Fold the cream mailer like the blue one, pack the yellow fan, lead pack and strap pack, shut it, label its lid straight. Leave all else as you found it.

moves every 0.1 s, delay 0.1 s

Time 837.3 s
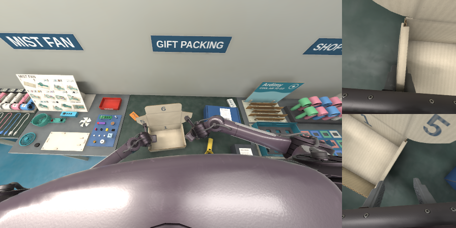C560 R530683314489596525571490570058e608595267 L461708314497596529599500510008e409617236 E494560

R511500493500483497500
R512500493500483497500
R511500494500482497500e507487503
R510500494499482497500
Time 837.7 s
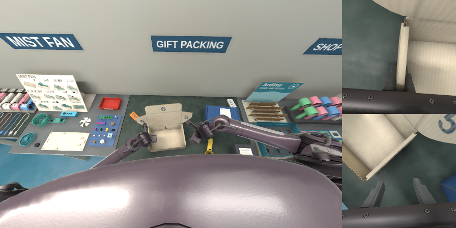C560 R535683311487597521549488586058e612591267 L461708314497596529599500510008e409617236 E494560

R511500494499483497500
R511500493500483497500
R511499493500483498500
R511500493500483497500
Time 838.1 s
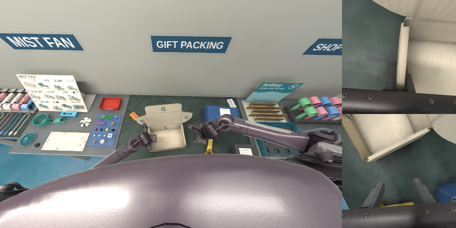C560 R541683308486598516520487597058e615585267 L461708314497596529599500510008e409617236 E494560

R510500493500482497500
R510500493499482497500
R511500493499483497500
R511500494500483497500
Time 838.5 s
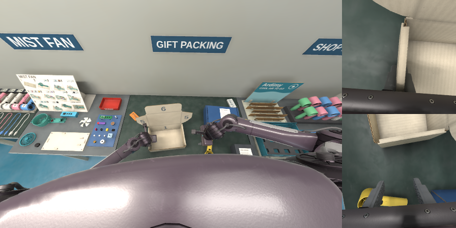C560 R545683306486598512496488599058e616583267 L461708314497596529599500510008e409617236 E494560

R511500493500482497500
R511500493500482497500
R512499493500483497500
R512499492499483497500
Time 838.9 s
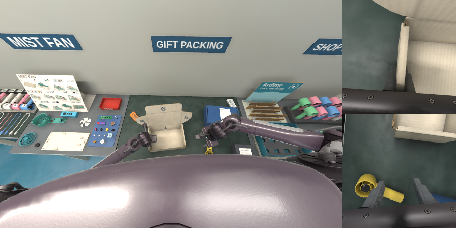C560 R550684303488599508468488594058e618580266 L460708314497596529599500510008e409617236 E494560

R512500492499483497500
R512500493500483497500
R512501493500482497500
R511502493500482497500
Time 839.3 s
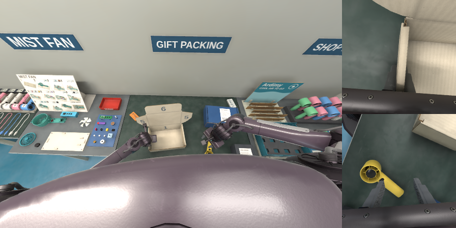C560 R556684300491599504445491583058e620577265 L461708314497596529599500510008e409617236 E494560

R511504493500483497500
R510506494500483497500
R508508494499482497500
R507509494499482497500
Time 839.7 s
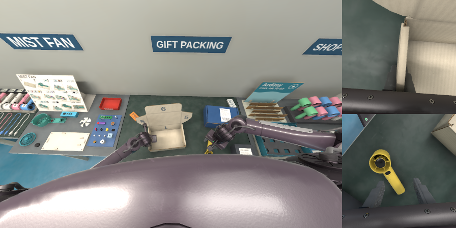C560 R562686298495600502422495562058e620576265 L460708314497596529599500510008e409617236 E494560

R506511495500483497500
R506513496500484497500
R505515496500486497500
R503515497500490498500
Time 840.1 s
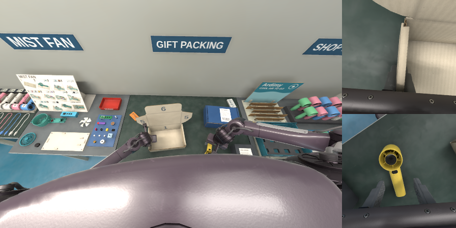C560 R564691296498600500409499542058e619577265 L460708314497596529599500510008e409617236 E494560

R501510498
R499503499500499500500
hold
hold
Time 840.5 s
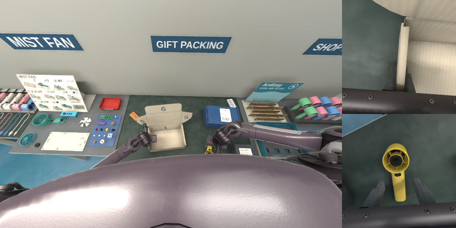C560 R565695295500600500406500534058e618580266 L460708314497596529599500510008e409617236 E494560

hold
hold
R501507499
R502515498501501500500
R501520497
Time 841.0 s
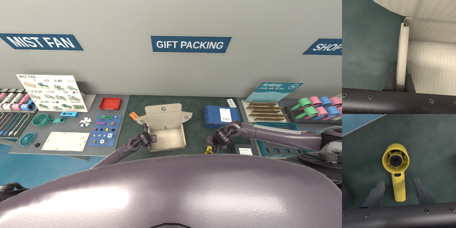C560 R566697296500600500406500534058e618580266 L461708314497596529599500510008e409617236 E494560

R500521498
R500521499
R500518500
R499510499
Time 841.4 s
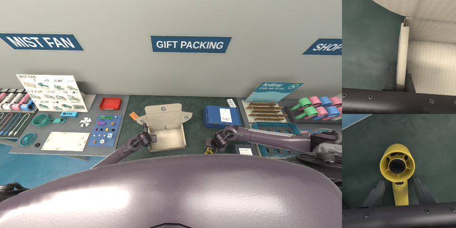C560 R566706295500600500406500534058e615585266 L460708314497596529599500510008e409617236 E494560

hold
hold
hold
R500499500500500500497
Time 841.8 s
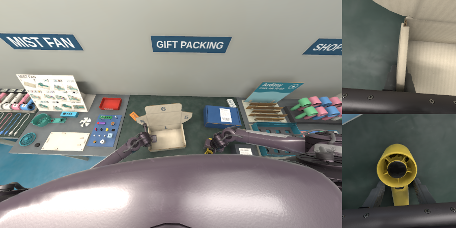C560 R566709295500600501406500534058e614587267 L461708314497596529599500510008e409617236 E494560

hold
hold
R499499499500500500497
hold
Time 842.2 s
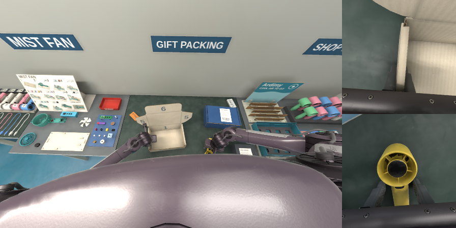C560 R566709295500600500406500534052e614586267 L461708314497596529599500510008e409617236 E494560

R499499499500500500497
hold
R499500499500500500497
hold
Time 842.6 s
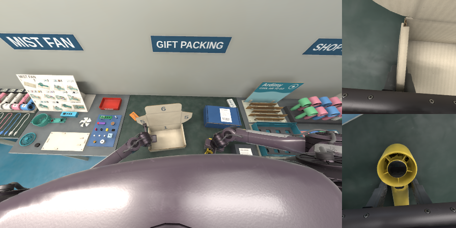C560 R566709295500600500406500534046e614586267 L461708314497596529599500510008e409617236 E494560

R499499499500500500497
hold
R500499500500500499497
hold
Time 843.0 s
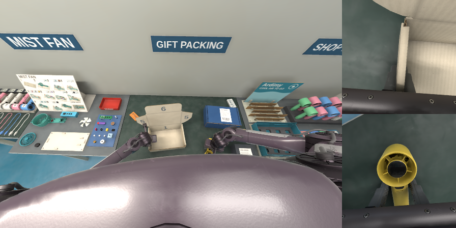C560 R566709295500600500406500534040e614586267 L461708314497596529599500510008e409617236 E494560

R499500499501500500497
hold
R499499499500500500497
R499499499
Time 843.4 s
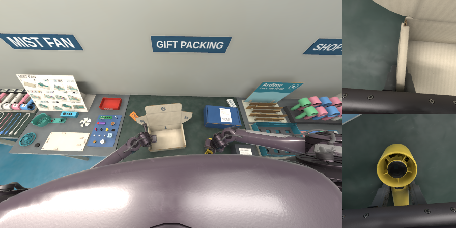C560 R566709295500600501406500534034e614587267 L461708314497596529599500510008e409617236 E494560

R499499499500500500497
hold
R500500499500500500497
hold
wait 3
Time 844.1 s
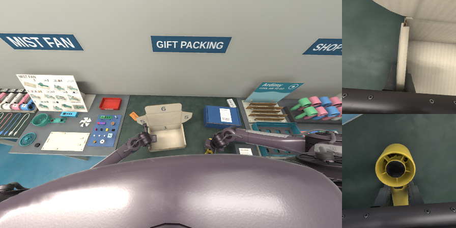C560 R566709295500600501406500534031e614586267 L461708314497596529599500510008e409617236 E494560

R500487499500503500500 L498503499502500500540
R500473499500506500500e509485501 L498503499502500500540
R499460500500508500500 L498503499502500501540
R497453500500510500500 L498501498502500501540
